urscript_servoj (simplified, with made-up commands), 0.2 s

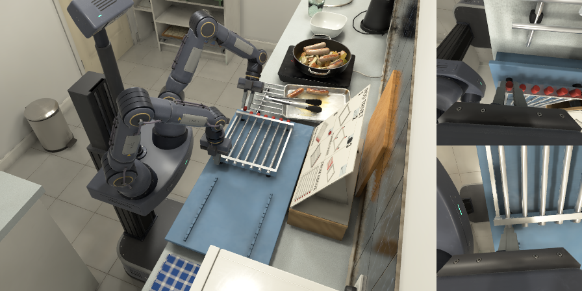R joints -41 32 1 108 -19 55 -36, 345 22 98, 0 0 -100, 100 1 0, 0. L joints 22 20 -27 98 23 81 35, 346 364 102, 0 -66 -75, 100 0 0, 15. Torso joints 541. Base. Camera 744 -814 1164, -29 62 -73, 92 38 -5
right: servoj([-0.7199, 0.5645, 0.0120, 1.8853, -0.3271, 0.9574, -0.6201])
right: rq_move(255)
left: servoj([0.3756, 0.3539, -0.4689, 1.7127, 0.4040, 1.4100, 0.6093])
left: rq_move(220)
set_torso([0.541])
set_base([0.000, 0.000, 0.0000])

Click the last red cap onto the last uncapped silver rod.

right: servoj([-0.7231, 0.5674, 0.0132, 1.8851, -0.3268, 0.9548, -0.6167])
left: servoj([0.3747, 0.3569, -0.4674, 1.7238, 0.4051, 1.3939, 0.6044])
left: rq_move(255)
set_base([0.000, 0.000, 0.0003])
